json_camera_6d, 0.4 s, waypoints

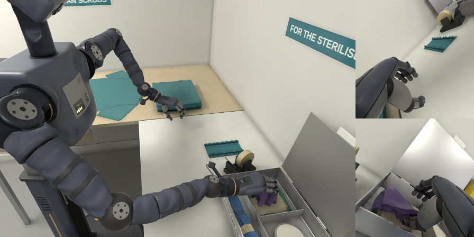R 309 260 849, 64 57 51, 75 -61 -26, 50, tips 15 15 124, 21 79 125, 4 80 125, -13 77 122, -28 78 110. L -9 -6 1248, 38 81 44, -90 21 39, 45, tips 15 -17 124, 21 -77 126, 3 -77 125, -12 -77 121, -28 -80 109. Base. Camera 1611, -1 -83 -56
{"right": {"position": [0.309, 0.260, 0.849], "rotation": [-0.165, -0.550, 0.819, 0.752, -0.608, -0.257], "gripper": 0.050, "thumb": [0.015, 0.015, 0.124], "index": [0.021, 0.079, 0.125], "middle": [0.004, 0.080, 0.125], "ring": [-0.013, 0.077, 0.122], "little": [-0.028, 0.078, 0.110]}, "left": {"position": [-0.009, -0.006, 1.248], "rotation": [-0.225, 0.542, -0.809, -0.898, 0.207, 0.388], "gripper": 0.045, "thumb": [0.015, -0.017, 0.124], "index": [0.021, -0.077, 0.126], "middle": [0.003, -0.077, 0.125], "ring": [-0.012, -0.077, 0.121], "little": [-0.028, -0.080, 0.109]}, "base": [0.000, 0.000, 0.000]}

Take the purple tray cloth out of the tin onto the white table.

{"right": {"position": [0.304, 0.261, 0.849], "rotation": [-0.164, -0.551, 0.818, 0.731, -0.625, -0.274], "gripper": 0.037, "thumb": [0.015, 0.025, 0.123], "index": [0.021, 0.071, 0.125], "middle": [0.004, 0.075, 0.125], "ring": [-0.013, 0.070, 0.122], "little": [-0.027, 0.072, 0.109]}, "left": {"position": [-0.009, -0.006, 1.248], "rotation": [-0.225, 0.543, -0.809, -0.898, 0.207, 0.388], "gripper": 0.046, "thumb": [0.015, -0.017, 0.124], "index": [0.021, -0.077, 0.126], "middle": [0.003, -0.077, 0.125], "ring": [-0.012, -0.076, 0.121], "little": [-0.028, -0.080, 0.109]}, "base": [0.000, 0.000, 0.000]}
